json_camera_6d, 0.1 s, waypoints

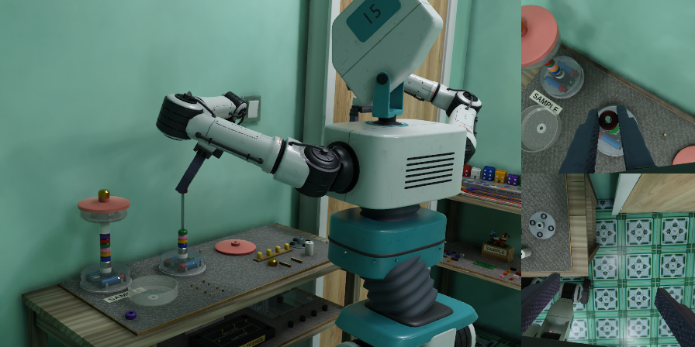R 347 -83 1869, -4 98 21, 81 -10 58, 128. L -212 36 1571, -53 82 22, 7 -21 98, 24. Base. Camera 621, 3 -98 -21
{"right": {"position": [0.347, -0.083, 1.869], "rotation": [-0.591, -0.192, 0.784, 0.806, -0.098, 0.584], "gripper": 0.128}, "left": {"position": [-0.212, 0.036, 1.571], "rotation": [-0.847, -0.530, -0.054, 0.070, -0.211, 0.975], "gripper": 0.024}, "base": [0.000, 0.000, 0.000]}

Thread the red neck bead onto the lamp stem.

{"right": {"position": [0.347, -0.083, 1.870], "rotation": [-0.591, -0.192, 0.783, 0.806, -0.098, 0.584], "gripper": 0.128}, "left": {"position": [-0.213, 0.065, 1.577], "rotation": [-0.845, -0.532, -0.058, 0.062, -0.205, 0.977], "gripper": 0.000}, "base": [0.000, 0.000, 0.000]}
